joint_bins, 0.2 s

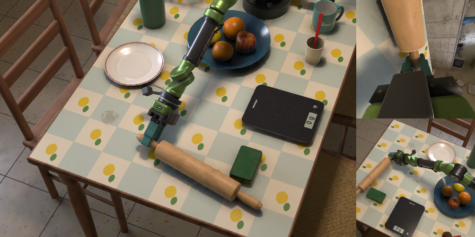R joints 3 67 -10 59 -41 -3 -39, 736 -119 788, 82 -17 -55, 55 -8 83, 24. Camera 1575 419 2180, -54 -28 -79, -40 91 -5

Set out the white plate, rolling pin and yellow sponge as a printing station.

126 115 134 140 125 165 122 0
